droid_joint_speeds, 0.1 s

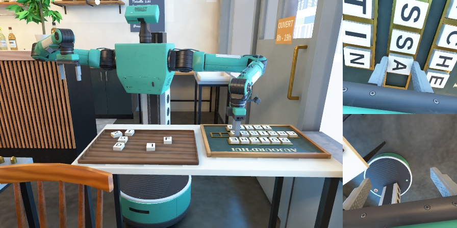R joints 109 70 -84 133 -69 102 -104, 387 -299 255, 0 0 -100, -18 -98 0, 110. L joints 107 99 -117 115 83 -81 120, 389 558 36, 0 0 -100, 98 22 0, 43. Torso joints 565. Base. Camera 1423 530 429, -92 -25 -30, -26 97 -1

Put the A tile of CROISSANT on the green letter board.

[0.00, -0.01, 0.00, 0.00, 0.00, 0.00, 0.00, 0.00, -0.01, 0.00, -0.01, -0.01, 0.00, 0.02, -0.01, 0.69, -0.001, 0.000, 0.000, 0.00]
